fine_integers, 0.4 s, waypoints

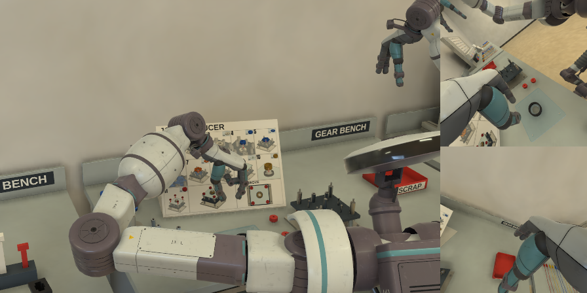R 720 -221 459, 0 0 -100, 100 0 0, 119, tips 21 -13 152, 30 130 154, 6 130 155. L 541 312 154, 1 -6 -100, -12 99 -6, 13, tips 21 -35 153, 23 -82 155, 8 -54 93. Base. Camera -960 575 959, 91 -14 -39, -14 -99 2
71965,-22065,45867,22188,22196,36,11900,2127,-1347,15194,2996,12956,15361,573,13021,15451,54120,31244,15370,-1815,31281,-876,1262,2122,-3493,15302,2330,-8188,15499,806,-5401,9266,0,0,0

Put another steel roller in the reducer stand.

71905,-22085,45937,22208,22216,0,11900,2126,-1344,15195,2996,12954,15362,572,13019,15452,51066,40443,11489,-4922,30891,-700,1309,2107,-3508,15301,2319,-8191,15500,797,-5410,9289,22,-30,-1
